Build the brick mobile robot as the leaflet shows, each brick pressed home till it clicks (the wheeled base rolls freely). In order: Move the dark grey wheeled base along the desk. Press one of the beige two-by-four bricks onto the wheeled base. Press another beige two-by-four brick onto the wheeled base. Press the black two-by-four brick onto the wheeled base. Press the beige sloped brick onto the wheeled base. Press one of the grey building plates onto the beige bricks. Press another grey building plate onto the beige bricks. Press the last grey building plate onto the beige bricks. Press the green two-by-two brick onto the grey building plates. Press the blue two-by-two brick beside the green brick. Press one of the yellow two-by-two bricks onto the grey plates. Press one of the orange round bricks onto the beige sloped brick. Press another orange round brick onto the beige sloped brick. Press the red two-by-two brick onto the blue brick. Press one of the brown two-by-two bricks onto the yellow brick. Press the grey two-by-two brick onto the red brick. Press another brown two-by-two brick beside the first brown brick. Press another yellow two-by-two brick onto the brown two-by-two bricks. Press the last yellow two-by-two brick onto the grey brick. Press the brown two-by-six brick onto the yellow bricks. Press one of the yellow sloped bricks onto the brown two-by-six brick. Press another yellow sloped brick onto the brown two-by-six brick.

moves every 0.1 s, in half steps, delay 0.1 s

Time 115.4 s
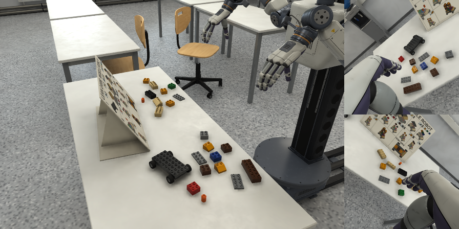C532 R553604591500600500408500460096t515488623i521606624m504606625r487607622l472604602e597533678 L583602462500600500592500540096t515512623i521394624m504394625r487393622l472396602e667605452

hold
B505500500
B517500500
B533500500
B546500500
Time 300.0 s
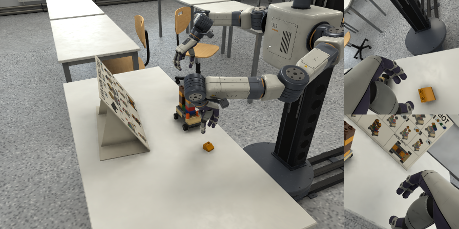C532 R513633575500600500408500462043t515517624i524576626m507576625r490540566l479539560e541598667 L531653467491600498437493423043t515482624i524424625m506424625r490460566l478461559e596604461

L504542489500526500500
L502526494498512499500
hold
hold
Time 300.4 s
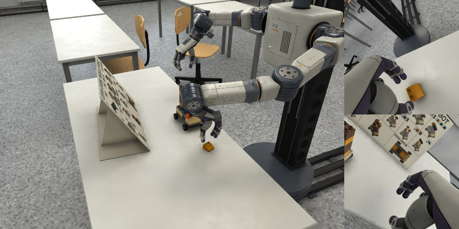C532 R513633575500600500408500462043t515517624i524576626m507576625r490540566l479539560e541598667 L532660465491600499425492435043t515482624i524424625m506424625r490460566l478461559e593605465

hold
L501510498
L499522497
L499532497
L499534497
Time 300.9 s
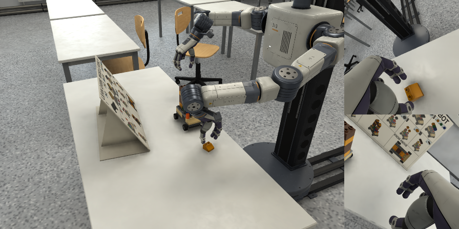C532 R513633575500600500408500462043t515517624i524576626m507576625r490540566l479539560e541598667 L532662465491600499425492435043t515482624i524424625m506424625r490460566l478461559e593606465

L499532497
L500524500t500495500i500505500m500505500
L500514500
L500506500i500505500m500505500
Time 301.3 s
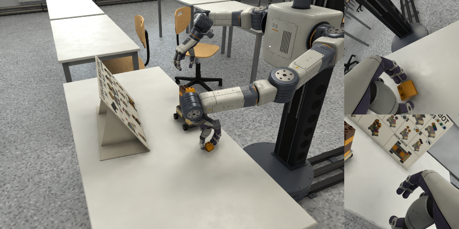C532 R513633575500600500408500462043t515517624i524576626m507576625r490540566l479539560e541598667 L532668464491600499425492435041t515481624i524425625m506425625r490460566l478461559e592608467

L500502500t500496500i500505500m500505500
Li500505500m500505500
Lt500497500i500505500m500505500
L500496500t501500500i500501500m500501500
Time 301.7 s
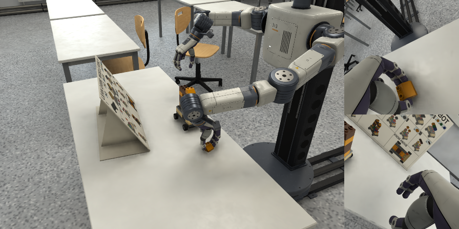C532 R513633575500600500408500462043t515517624i524576626m507576625r490540566l479539560e541598667 L532669464491600499425492435030t515477624i524432625m506432626r490460566l478461559e592608468

L500484500t501487497i499505498m500505497r500500499l501500499
L500470500500498500500t502474492i498511496m499511495r500500497l501500497
L498458508500488500500t503466488i498516495m499515494
L494452517500476500500t503468488m499515494r500500497l501500497
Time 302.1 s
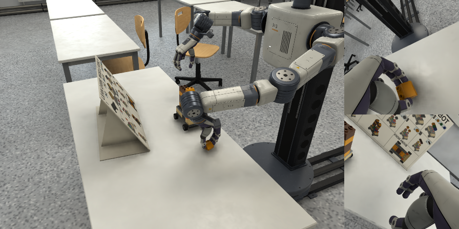C532 R513633575500600500408500462043t515517624i524576626m507576625r490540566l479539560e541598667 L532666464491600498425492434027t515475624i524433625m506433625r490460565l479461558e593607466

L488442532500458500500i498517495m500516494r500500497l501499497
L482432543500440500500e527486469
L479424552502426501500r500499497l500500498
L480424556502420501500r500499497l500500498
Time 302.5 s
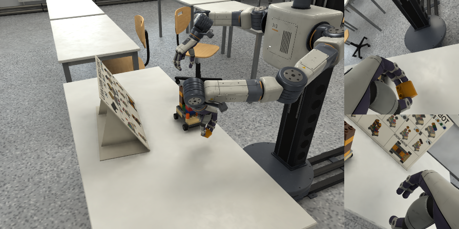C532 R513633575500600500408500462043t515517624i524576626m507576625r490540566l479539560e541598667 L529654470491600495447491416026t515474624i524433625m507433625r490460561l479460555e596605461

L478424560502418501500
L476428560500418500500
L476430560502416501500r500499498l500499499e523484476
L477434558502416501500e519478479
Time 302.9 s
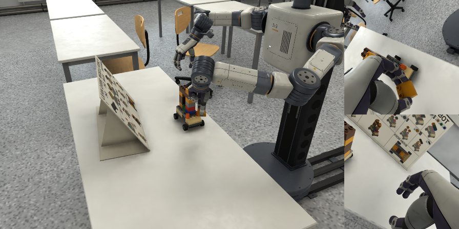C532 R513633575500600500408500462043t515517624i524576626m507576625r490540566l479539560e541598667 L525638482495599491503491400026t515474624i524433625m507433625r490459558l479460553e602604455

L477438558502418501500
L477442558499418502500r500499499l500499499
L476444560499416502500
L476448560502416501500
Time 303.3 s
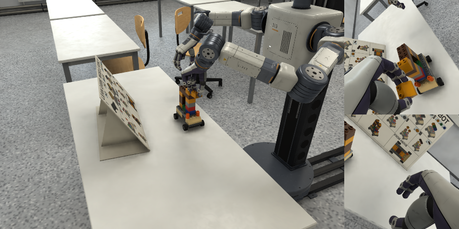C532 R513633575500600500408500462043t515517624i524576626m507576625r490540566l479539560e541598667 L521625494501599490559491419026t515474624i524433625m507433625r490458556l478459552e605599452

L476456560502418501500
L475462557502418501500
L475470557500418500500e458456539
Re500496500 L477480558500416500500
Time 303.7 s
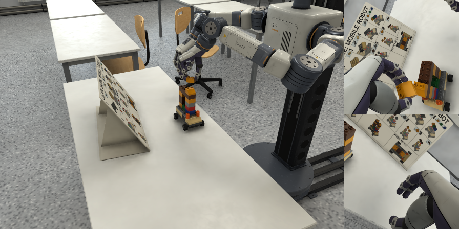C532 R513633575500600500408500462043t515517624i524576626m507576625r490540566l479539560e541598667 L516615507506600492594492466026t515474624i524433625m507433625r490458556l478458551e599591456

L478500556500420500500
L479524552500426500500
L483552539500444500500
L488570524500462500500
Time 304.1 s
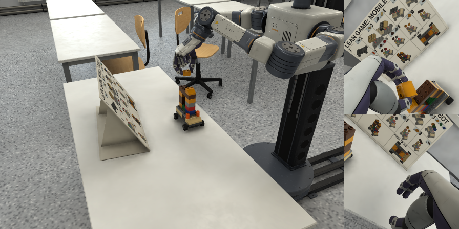C532 R513633575500600500408500462043t515517624i524576626m507576625r490540566l479539560e541597667 L512615519509600497597492523026t515474624i524433625m507433625r490458556l478458551e588585468

L497568510500480500500
L501550503
L500526500
L500508500
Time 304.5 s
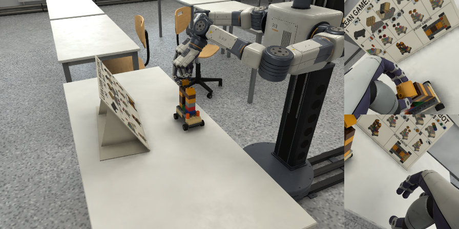C532 R513633574500600500408500462043t515517624i524576626m507576625r490540566l479539560e541597667 L510628522509600498591492540026t515474624i524433625m507433625r490458556l478458551e585591473

hold
hold
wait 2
L499502502499500502500
L499502504499498504500
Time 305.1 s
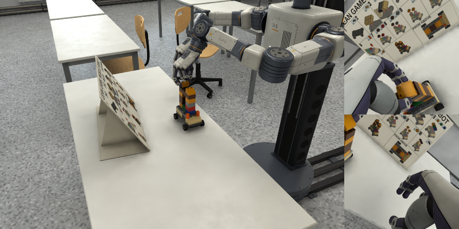C532 R513633575500600500408500462043t515517624i524576626m507576625r490540566l479539560e541597667 L510629522509600498591492540026t515474624i524433625m507433625r490458556l478458551e586591473

L499504502
L499504502
L500506500
L500506500
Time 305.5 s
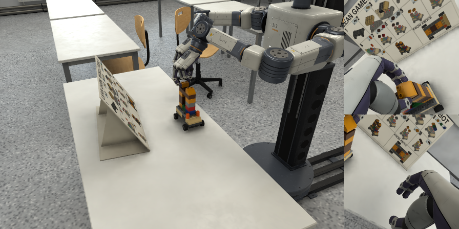C532 R513633575500600500408500462043t515517624i524576626m507576625r490540566l479539560e541597667 L510629522508600498591494541026t515474624i524433625m507433625r490458556l478458551e585592473

Lt504469488m498517493r499499500
hold
hold
hold
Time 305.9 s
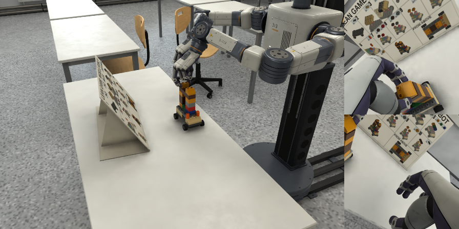C532 R513633575500600500408500462043t515517624i524576626m507576625r490540566l479539560e541597667 L510630522508600498591494541026t515474624i524433625m506433625r490457556l478458551e586592473

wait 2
L500500500
hold
L500502500
L500506500
L500510500
L500516500
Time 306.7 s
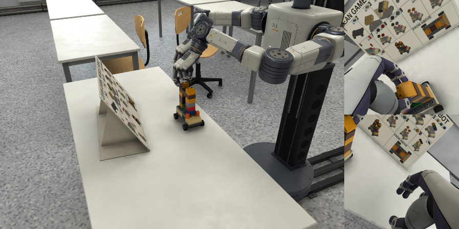C532 R513633575500600500408500462043t515517624i524576626m507576625r490540566l479539560e541597667 L510630522508600498591494541026t515474624i524433625m506433625r489457556l478458551e586592473

L500520500
L500524500
L500522500
L501522498
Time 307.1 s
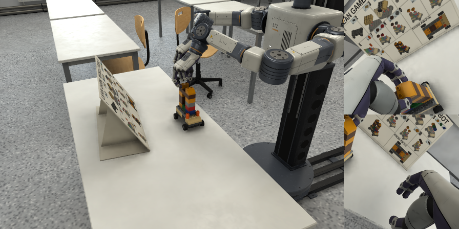C532 R513633575500600500408500462043t515517624i524576626m507576625r490540566l479539560e541597667 L510631522507600498591495541025t515474624i524434625m506433625r489457556l478458551e586593473

L501522498
hold
hold
L500512500500500500500
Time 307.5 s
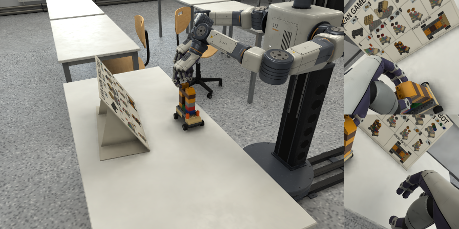C532 R513633575500600500408500462043t515517624i524576626m507576625r490540566l479539560e541597667 L510631522506600498591495541025t515474624i524434625m506434625r489457556l478458551e586593473

L500502500t503476492i498512496m500512495
L500500500t501492498i499504499m500504499
L500500500t500501500i500499500m500499500
L500498500t500503500i500497500m500497500
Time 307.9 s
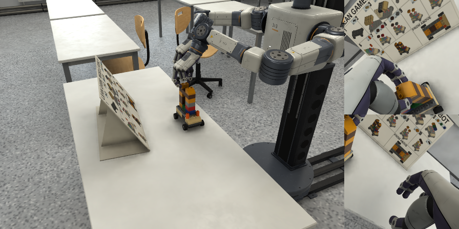C532 R513633575500600500408500462043t515517624i524576626m507576625r490540566l479539560e541598667 L510631522506600498591495541026t515475624i523433625m506433625r489457556l478458551e586593473

L500496500t500504500i500495500m500495500
L500482500t500507500i500492500m500492500r500502503l500501504e501482498
L503466499i500494500m500494500r501503504l500501503
L513454485499500502500t501503500r500502506l501502506
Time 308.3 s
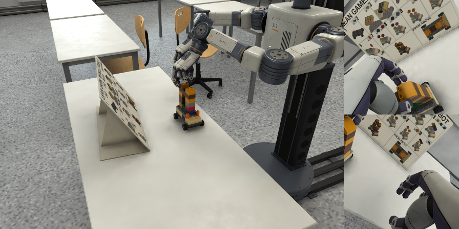C532 R513633575500600500408500462043t515517624i524576626m507576625r490540566l479539560e541597667 L510630523507600498591495541037t514480624i524428625m506427625r489458557l478459552e586592473

L527450469501500503500l501500503
L552454437503502505500l500500503
L572462414503502505500r500500502l500500502
L580476408503502505500e587500413
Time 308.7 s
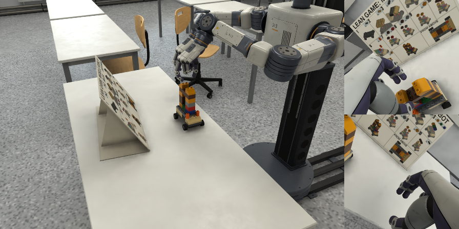C532 R513633575500600500408500462043t515517624i524576626m507576625r490540566l479539560e541597667 L515620516504600498592497540043t515483624i524424625m506424625r490460563l478460557e591588465

L573490417503502505500r500500502e588502423
L554504438501502504500r500500502l501500501
L533516462
L514516482l501501501
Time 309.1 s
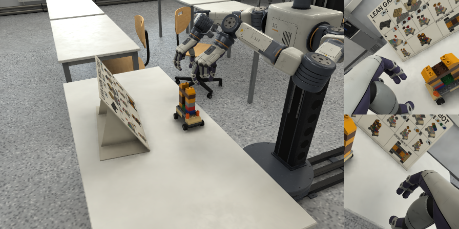C532 R513633574500600500408500462043t515517624i524576626m507576625r490540566l479539560e541598667 L530617499500600500592500539043t515483624i524424625m506424625r490460565l478460559e608589449

hold
L500500500
hold
hold
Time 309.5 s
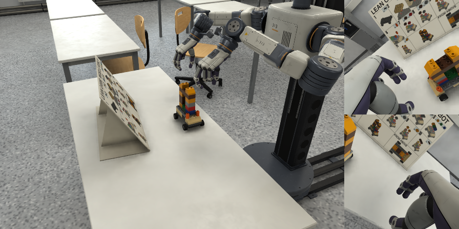C532 R513633575500600500408500462043t515517624i524576626m507576625r490540566l479539560e541598667 L532619496500600500592500539043t515483624i524424625m506424625r490460566l479461560e611590447

hold
hold
hold
hold
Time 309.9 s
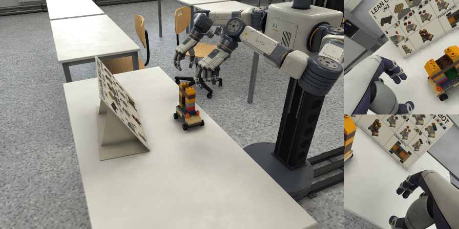C532 R513633575500600500408500462043t515517624i524576626m507576625r490540566l479539560e541598667 L532619496500600500592500539043t515483624i524424625m506424625r490460566l479461560e611590447

hold
hold
hold
hold
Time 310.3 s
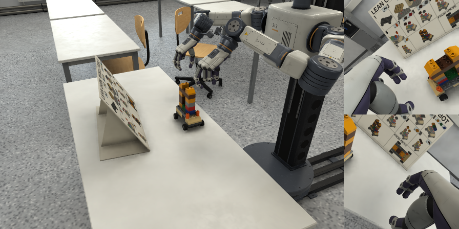C532 R513633575500600500408500462043t515517624i524576626m507576625r490540566l479539560e541598667 L532619496500600500592500539043t515483624i524424625m506424625r490460566l479461560e611590447

done
